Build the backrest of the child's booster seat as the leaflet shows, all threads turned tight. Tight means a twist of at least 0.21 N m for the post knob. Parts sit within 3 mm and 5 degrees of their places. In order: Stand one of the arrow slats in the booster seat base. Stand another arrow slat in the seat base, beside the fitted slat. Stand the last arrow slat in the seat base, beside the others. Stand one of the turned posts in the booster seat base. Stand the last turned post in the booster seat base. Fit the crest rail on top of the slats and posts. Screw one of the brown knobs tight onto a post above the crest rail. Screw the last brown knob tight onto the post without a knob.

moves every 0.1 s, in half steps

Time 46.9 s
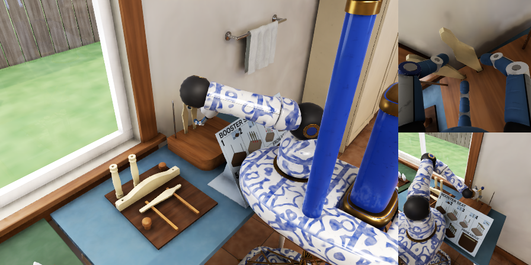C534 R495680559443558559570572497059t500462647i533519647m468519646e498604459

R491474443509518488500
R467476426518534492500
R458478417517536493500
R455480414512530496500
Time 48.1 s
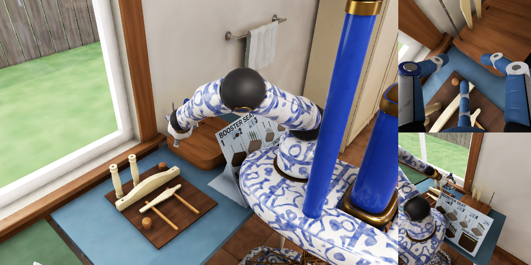C534 R479669502492568573570556456059t500462647i533519647m468519646e525577406

R487502395452518487500
R483514400442518490500
R473534410436514494500e487464595
R465552421437512499500e468492588
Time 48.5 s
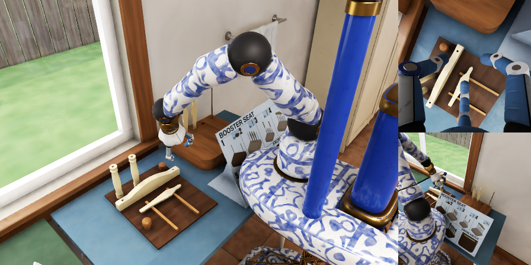C534 R476673480505591542567528431059t500462647i533519647m468519646e528564423

R464570436444510503500e454512579
R464584451453508506500e450528569
R469590461463506508500e449538560
R476582472471506509500e456538550
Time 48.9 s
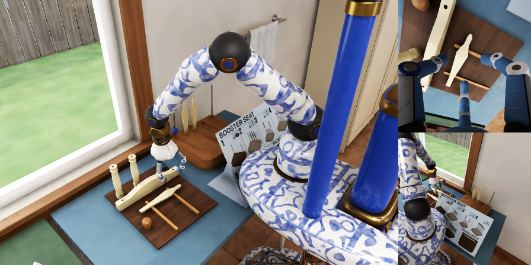C534 R468690467504599509562505422059t500462647i533519647m468519646e518570437

R483562481482504508500e467530537
R490542488489502507500e480520527
R496520494
hold
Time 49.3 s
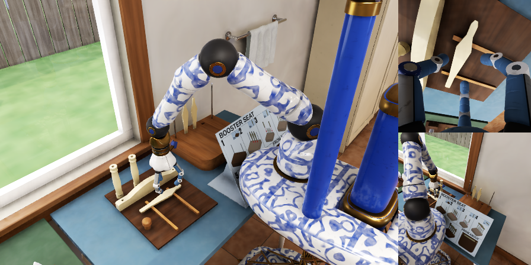C534 R466699464500600500560500420059t500462647i533519647m468519646e513575442

R500500500
hold
R497508497t500501500
R489526490t500504499i495497499m505497499
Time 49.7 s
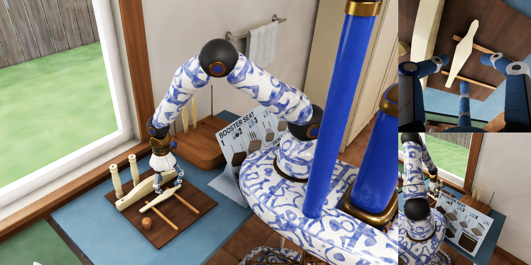C534 R466700464500600500560500420059t500462647i533519647m468519646e513575443

R482540485t500501500i499499500m501500500
R484544486500498500500t500502500i498499500m502499500
R491542490t500505499i495497499m505497499
R497536497t500501500i499500500m500500501
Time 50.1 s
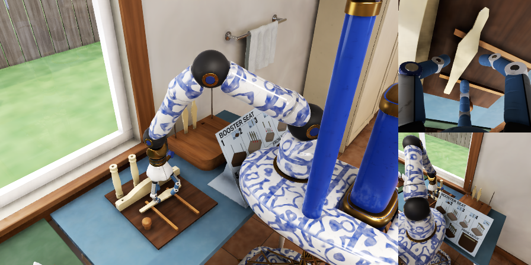C534 R462709461501600500561500421052t500465646i530517646m471517646e507582442

R498526499t500503499i495497499m504497499
R500512500t500498501i502501501m498501501
hold
R500500500
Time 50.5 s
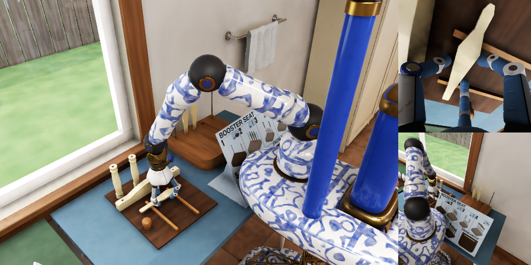C534 R462713461500600500561500421051t500466647i529517647m471517647e506585443

hold
Rt500505500i496498500m504498500
R500500500t500510500i495497500
Rt500505500m505497500
Rt500506500i495497500m505497500
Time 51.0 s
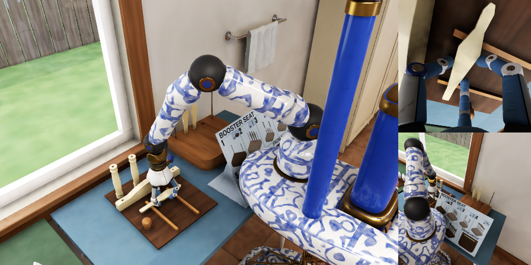C534 R462713461500600500561500421043t500472647i526515647m474515647e506585443

Rt500500499i499500500
Rt500503499i498499499m502499499
Rt500506498i495496498m505497498
Rt500510497i490493496m508495496
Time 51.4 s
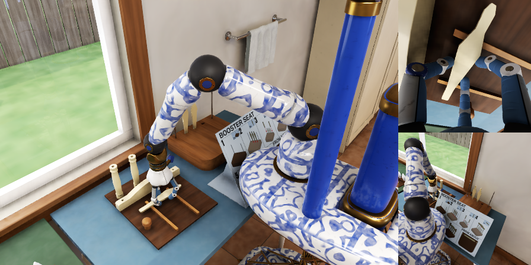C534 R462713461500600500561500421039t500472647i524515647m477514646e506585443

Rt500510497i490492496m509493496
Rt500511496
R500492500t500510497i494494497m506494497
R500474500
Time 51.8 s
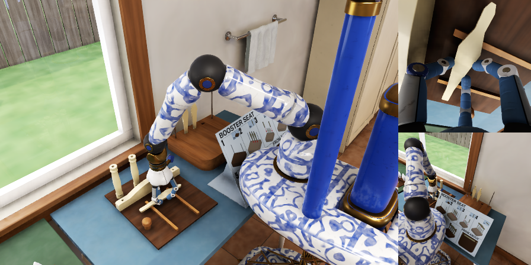C534 R462713461500600500561500421030t500473647i517513645m483513644e506584443

R502460501i497494498m503494498e517476489
R502460501
R499472497
R498486499
